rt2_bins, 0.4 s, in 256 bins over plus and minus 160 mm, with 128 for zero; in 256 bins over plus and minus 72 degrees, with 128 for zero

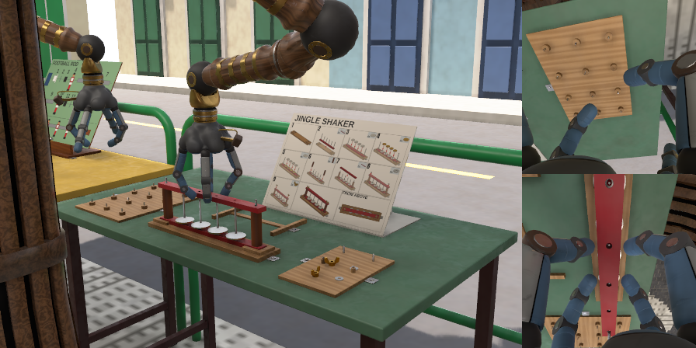R 420 -66 117, 0 0 -100, -70 71 0, 58, tips 0 -39 179, 39 0 178, 0 39 178, -38 0 178. L 423 413 181, 0 0 -100, -57 82 0, 55, tips 0 38 168, 146 0 157, 0 -37 168, -146 0 157. Base. Camera -557 -1135 520, 72 65 -24, 67 -74 -2

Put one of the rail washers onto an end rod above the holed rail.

0 127 128 146 128 128 128 177 128 127 128 128 128 128 128 129 129 128 128 128 128 128 128 128 128 128 182 128 128 128 128 128 128 128 128 128 128 128 128 128 128 128
